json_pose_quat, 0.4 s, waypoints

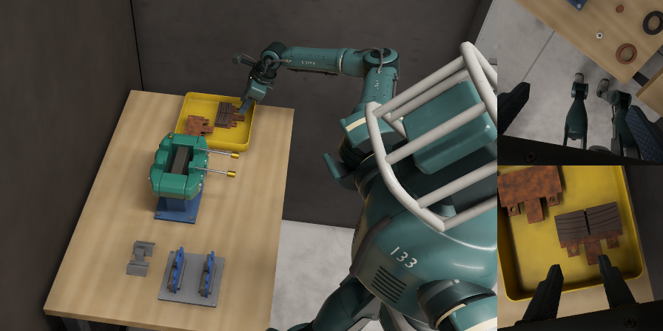R 155 -731 84, 35 -16 -92, -40 -92 1, 41. L 399 196 326, 0 0 -100, 0 -100 0, 110. Base. Camera 532 460 1243, -21 -62 -75, -96 28 4
{"right": {"position": [0.155, -0.731, 0.084], "rotation": [0.044, 0.960, -0.201, 0.189], "gripper": 0.041}, "left": {"position": [0.399, 0.196, 0.326], "rotation": [0.000, 1.000, 0.000, 0.000], "gripper": 0.110}, "base": [0.000, 0.000, 0.000]}

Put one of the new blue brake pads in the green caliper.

{"right": {"position": [0.201, -0.625, 0.168], "rotation": [0.033, 0.969, -0.202, 0.142], "gripper": 0.048}, "left": {"position": [0.400, 0.196, 0.326]}}
